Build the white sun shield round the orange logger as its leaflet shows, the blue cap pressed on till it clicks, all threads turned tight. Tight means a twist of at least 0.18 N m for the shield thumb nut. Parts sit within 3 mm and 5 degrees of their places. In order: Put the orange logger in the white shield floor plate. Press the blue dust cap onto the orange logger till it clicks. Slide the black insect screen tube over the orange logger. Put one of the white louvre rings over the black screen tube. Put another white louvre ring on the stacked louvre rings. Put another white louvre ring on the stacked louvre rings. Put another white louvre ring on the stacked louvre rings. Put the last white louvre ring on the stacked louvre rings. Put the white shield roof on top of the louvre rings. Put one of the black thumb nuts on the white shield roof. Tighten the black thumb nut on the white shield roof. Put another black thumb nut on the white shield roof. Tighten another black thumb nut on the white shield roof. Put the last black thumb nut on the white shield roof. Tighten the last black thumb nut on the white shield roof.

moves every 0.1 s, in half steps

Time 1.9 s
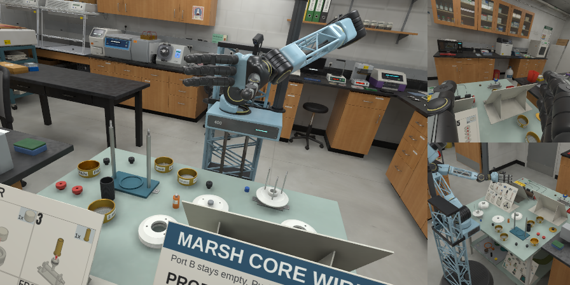C526 R506535404434507426425492566153t500408676i530590678m500590678r470590678e635497529

hold
Ri500503499r500503499
Ri500513494r500513494
Ri500520490r500520490
Ri500528483r500528483
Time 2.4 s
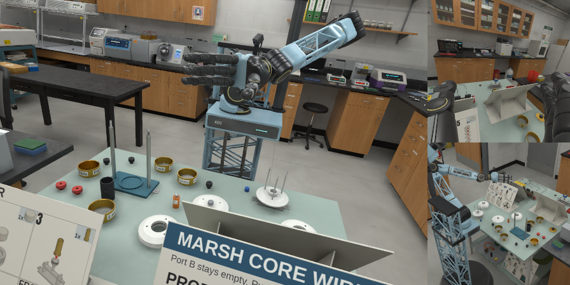C526 R506535404434507426425492566153t500408676i530606671m500590678r470606671e635497529

Ri500522485r500522485
Ri500512491r500512491
Ri500506495r500506495
Ri500503497r500503497
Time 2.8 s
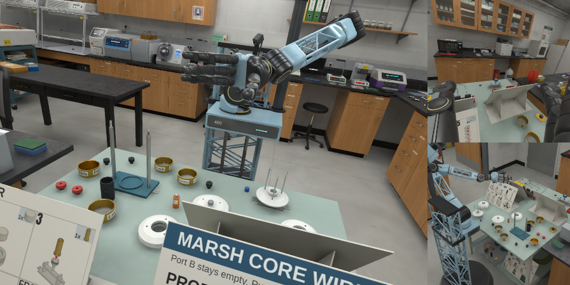C526 R506535404434507426425492566153t500407676i530623659m500590678r470623659e635497529

hold
R500486500i500502498r500502498
R500464500i500504496r500504496
R499438502i500504496r500504496
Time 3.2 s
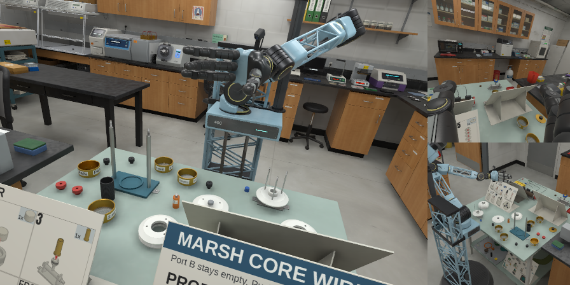C526 R507530404434507425425492566153t500407676i530622659m500590678r470622659e634496531

R496420502
R497406501i500504496
R498396499i500503497r500503497
R501394498
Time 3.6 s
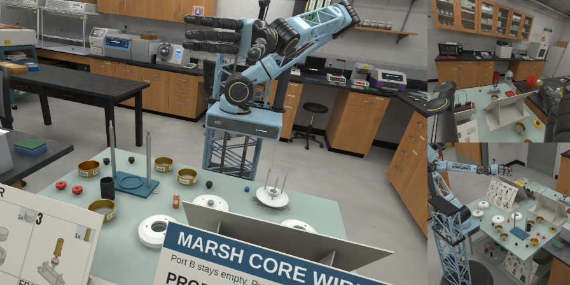C526 R506511404434507426425492566153t500407676i530622660m500590678r470621660e630489539

R500400500r500503497
R500412500
R500426500
R498450499r500503497
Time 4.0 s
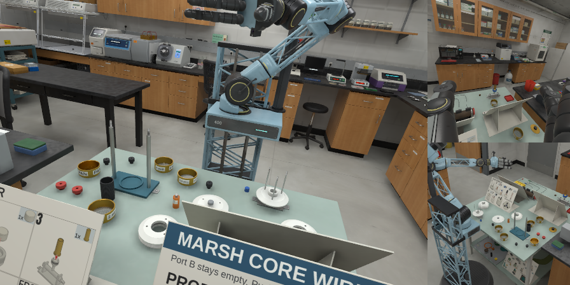C526 R507494404434507426425492566153t500407676i530621660m500590678r470621661e626484545

Ri500503497
hold
R500500500r500503497
Ri500503497
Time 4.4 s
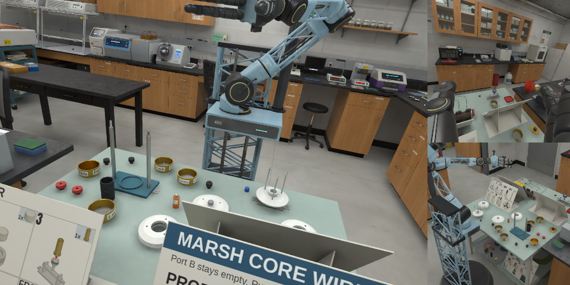C526 R506492404434507426425492566153t500407676i530620661m500590678r470619662e625483545

Rr500503497
Rr500503497
R499502497502500501500i500503497r500506494
R500504496503500502500
R500506493505500503500i500503497
R499508490508500502500i500507494
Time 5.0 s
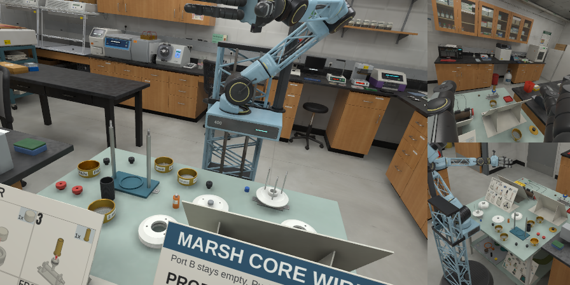C526 R506493403433508426425489566153t500407676i530618663m500590678r470619662e625483544

R499510486510498503500
R498512483511498504500i500508493
R499512481513498505500i500503497
R500514479515498506500
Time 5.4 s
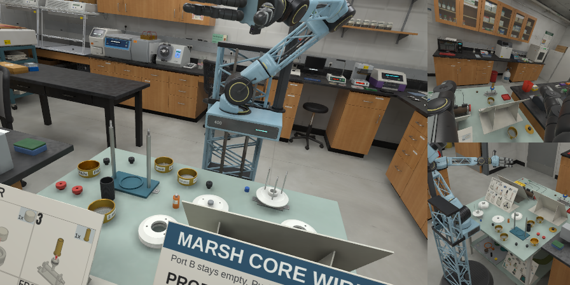C526 R506495400434511426425482564153t500407676i530625657m500590678r470619662e624482542

R499518478515498506500
R497520477517498507500
R499520474518498508500
R498520471521498508500
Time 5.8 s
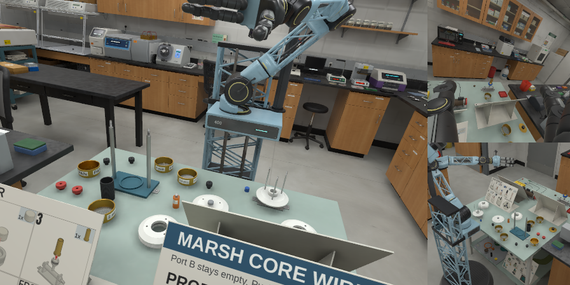C526 R506499395434516427426470560153t500407676i530625657m500590678r470619662e622481537

R499522469523496509500
R499524469524496510500
R499526469525494512500
R498526468526494511500
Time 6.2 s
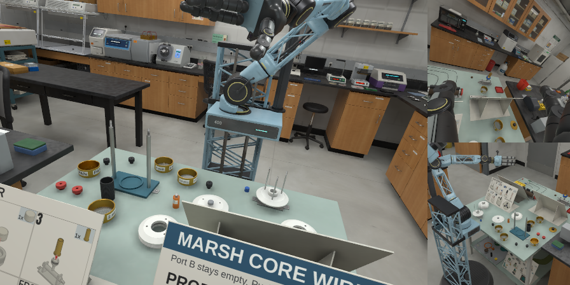C526 R506504389434523429427455552153t500407676i530625657m500590678r470619662e618479532

R497524466528494512500
R496524467528494512500
R500526465530492513500
R498524468530492513500
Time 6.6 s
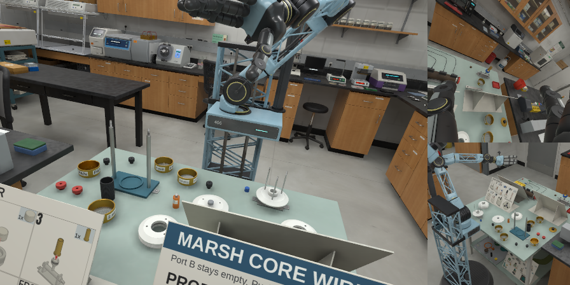C526 R506510382435531431430440539153t500407676i530625657m500590678r470619662e613476527

R495522469531492514500
R499520467530490515500e471488471
R498518468530490515500e469490470
R495518469531490514500e465486473
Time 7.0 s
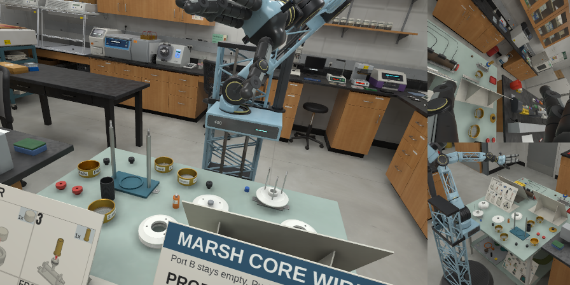C526 R505514375435538435436425520153t500407676i530625657m500590678r470619662e607474520

R495514469531488514500e460484474
R494510471533486515500e457482475
R496506472532486516500e456484476
R495500474532486516500e455482478
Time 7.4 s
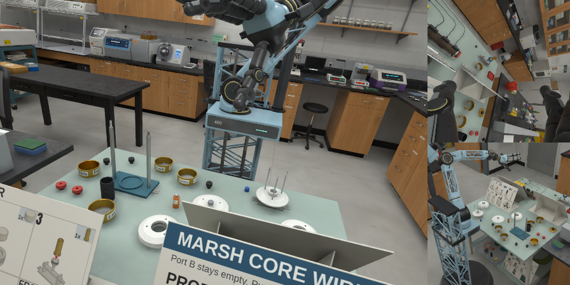C526 R504517369435546439445417496153t500407676i530625657m500590678r470619662e599471515

R494496475530486515500e454484480
R494492475530486515500e454484480
R493488477529486517500e453484482
R489486480529486517500
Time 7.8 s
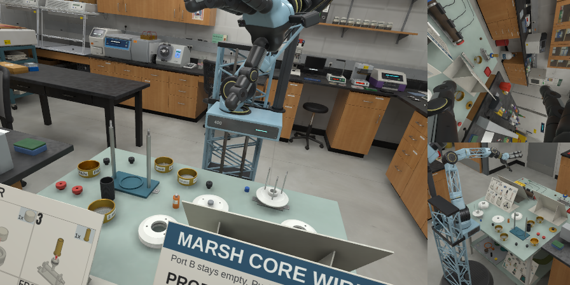C526 R503516364435551444457414473153t500407676i530625657m500590678r470619662e590469510

R487484483529488514500r500503497
R488482486527488513500e454488484
R486484487526488511500r500503497e454486487
R483486493524490510500r500503497e457488486
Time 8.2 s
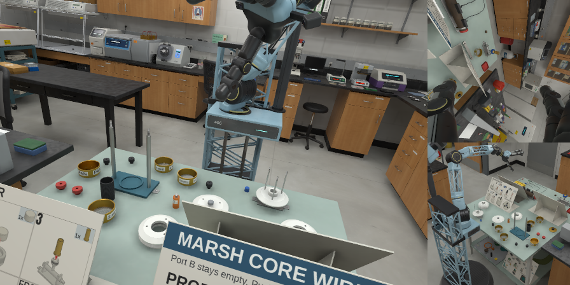C526 R501513361434555448469418453153t500407676i530625657m500590678r470617664e581466507

R482490494524492507500e460492486
R485494494522492506500r500505496e462496485
R483500497521494503500e463498483
R484506500521494500500e464498481
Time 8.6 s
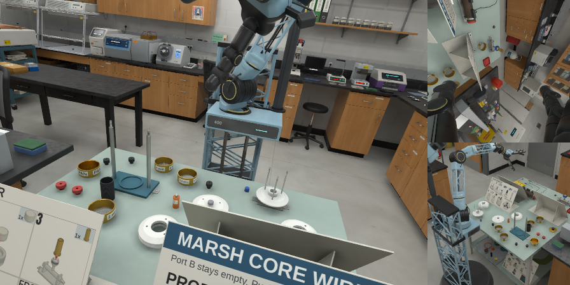C526 R497512360434560454475425438153t500407676i530625657m500590678r470619662e574465504

R484510500522494499500r500505496e466498483
R485514503520496498500r500504496e466500483
R486516504519496495500e464500481
R486518504520496493500r500504496e464502481
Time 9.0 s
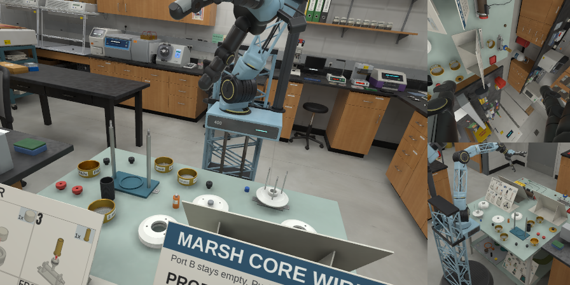C526 R495515361436567461477436427153t500407676i530625657m500590678r470621660e567465500

R485518505520496493500e465502480
R485518505518496492500e466502483
R489516507518496492500e465502484
R488512509517494491500e464502486
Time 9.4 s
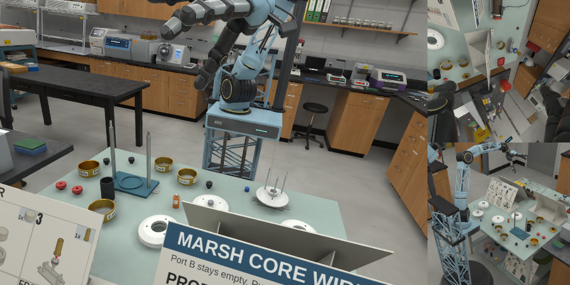C526 R492518362441574469476447418153t500407676i530625657m500590678r470621660e560465496

R488512509518494490500e464502486
R489510510518494490500e464502486
R489510510518494490500e463500488
R489508510516494489500r500505496e464502490
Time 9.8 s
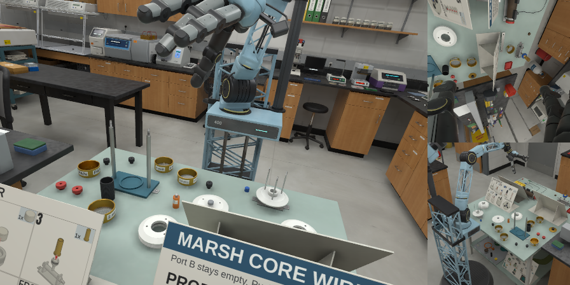C526 R490521364447581476477460411153t500407676i530625657m500590678r470621660e553466493

R488504512514494488500e464502490
R488502512513494486500r500503497e466504491
R490500513512496488500e465504493
R488500512510496487500e464504490
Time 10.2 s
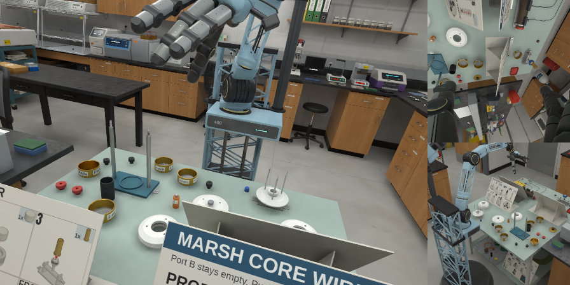C526 R488522367455587482478470407153t500407676i530625657m500590678r470625657e546466492

R488498509509498484500e464504490
R488496509507500483500e465504489
R488496509506502485500e465506489
R488496509505502484500e465508489
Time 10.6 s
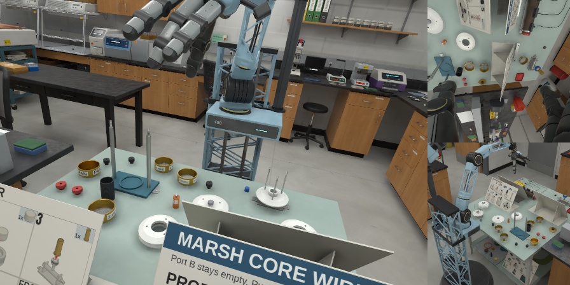C526 R486521369464592487476478405153t500407676i530625657m500590678r470625657e539467490

R486496508503504483500e465508489
R484496507503506483500e465508489
R484494507503508483500e463510488
R485494505501508482500e465510489
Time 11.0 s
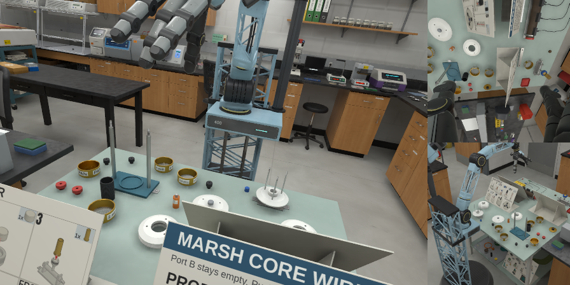C526 R483520370474596491470483406153t500407676i530625657m500590678r470625656e532469487

R484492504499508481500e466510491
R483490506498508483500e466508491
R484490507500508484500e466510491
R484490507500508484500e466510491
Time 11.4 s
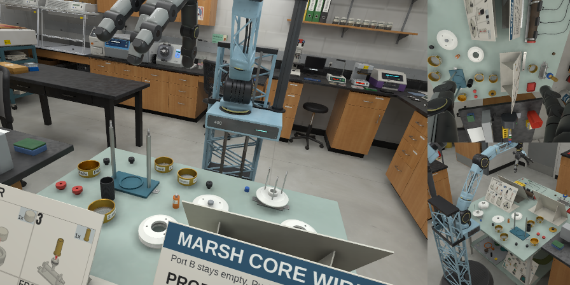C526 R481519371485599492463487408153t500407676i530625657m500590678r470625656e525471486

R484490507500508484500e467510492
R484488507500508484500e468508495
R484488507499508486500e470508496
R484488507499506486500e470508496
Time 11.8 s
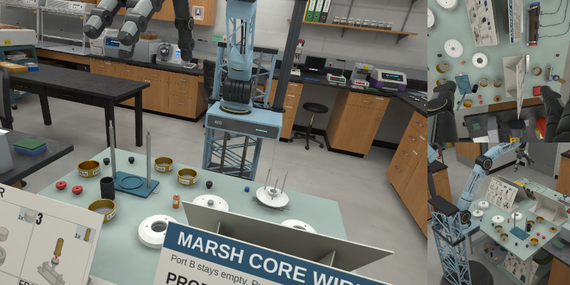C526 R478516373495600492457491410153t500407676i530625657m500590678r470625656e519472485

R483490509501506487500e472510497
R486488508500504488500e473508498
R486488508500504488500
R486488508497504489500
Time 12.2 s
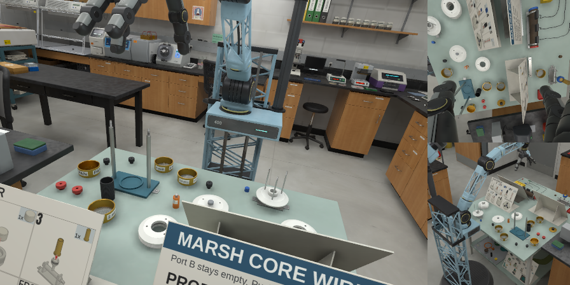C526 R475514374503600492453494412153t500407676i530625657m500590678r470625656e514474484

R486490508499504490500
R488488509499504490500
R490488506501504491500
R490492506501504491500
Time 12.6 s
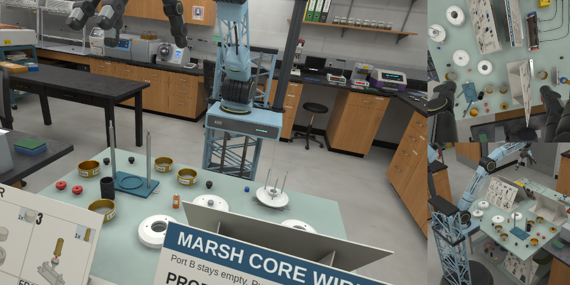C526 R473512376510599491451497413153t500407676i530625657m500590678r470625656e510475484

R490492506500502493500
R491492507499502495500
R494492506499502495500e483502506
R495494504
